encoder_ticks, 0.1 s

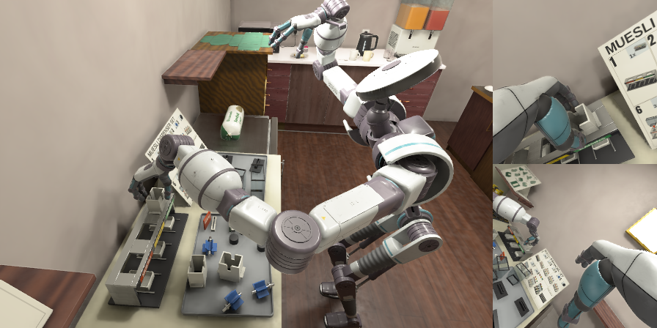R joints 131 74 -34 128 -84 92 -155, 462 -306 567, 48 -1 -88, 78 46 42, 119, tips 21 -14 152, 30 130 154, 6 130 155. L joints 119 41 -81 85 62 -73 48, 918 213 179, 0 0 -100, -100 -6 0, 67, tips 21 -15 153, 34 -101 155, 9 -102 155. Torso joints 424. Base. Camera 535 927 867, 6 -80 -59, -100 -8 1
3541,2888,1666,3503,1088,3098,290,119,21,-14,152,30,130,154,6,130,155,3399,2519,1122,3010,2757,1217,2599,67,21,-15,153,34,-101,155,9,-102,155,424,0,0,2048

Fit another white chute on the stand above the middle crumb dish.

3541,2888,1666,3503,1088,3098,290,119,21,-14,152,30,130,154,6,130,155,3399,2519,1123,3010,2757,1217,2599,70,21,-12,153,34,-103,155,9,-103,155,424,0,0,2048
